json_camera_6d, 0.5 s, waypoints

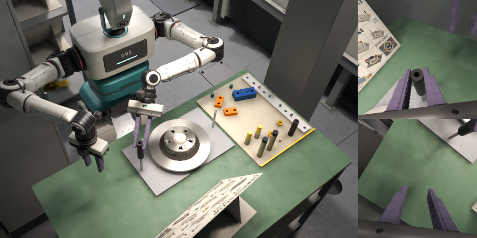R -306 168 1375, -3 61 79, 90 37 -24, 44. L -150 101 1440, -17 98 5, -98 -17 9, 25. Base. Camera 1414, 3 -61 -79
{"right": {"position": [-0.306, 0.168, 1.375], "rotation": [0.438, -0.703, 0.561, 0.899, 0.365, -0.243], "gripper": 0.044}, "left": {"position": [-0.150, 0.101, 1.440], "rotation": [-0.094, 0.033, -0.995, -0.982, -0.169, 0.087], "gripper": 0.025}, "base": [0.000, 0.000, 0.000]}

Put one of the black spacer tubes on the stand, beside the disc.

{"right": {"position": [-0.306, 0.168, 1.375], "rotation": [0.437, -0.703, 0.561, 0.899, 0.365, -0.243], "gripper": 0.044}, "left": {"position": [-0.151, 0.142, 1.494], "rotation": [-0.094, 0.036, -0.995, -0.982, -0.169, 0.087], "gripper": 0.000}, "base": [0.000, 0.000, 0.000]}
